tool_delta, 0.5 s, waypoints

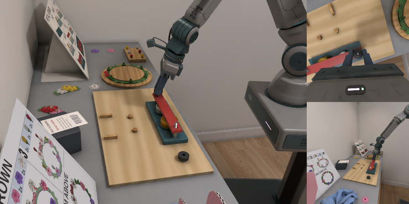R 51 498 954, -31 95 1, 2 0 100, 31. Camera 586, 3 50 86, 100 -7 0

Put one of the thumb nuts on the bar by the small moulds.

R500500500500500500511
